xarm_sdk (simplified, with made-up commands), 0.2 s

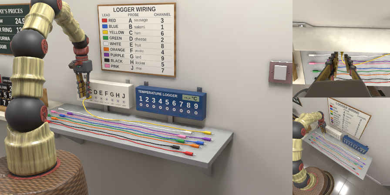R 622 255 108, 1 0 -100, 5 -100 0, 22. Base. Camera -637 -837 549, 83 48 -28, 49 -87 -3
arm.set_servo_cartesian([622.5, 255.0, 108.4, -179.9, -0.7, 3.1])
arm.set_gripper_position(141)
base.move(0.0, 0.0, 0.0)

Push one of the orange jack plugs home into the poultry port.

arm.set_servo_cartesian([575.4, 268.4, 116.0, -180.0, -0.7, 17.6])
base.move(0.0, -0.2, 0.0)
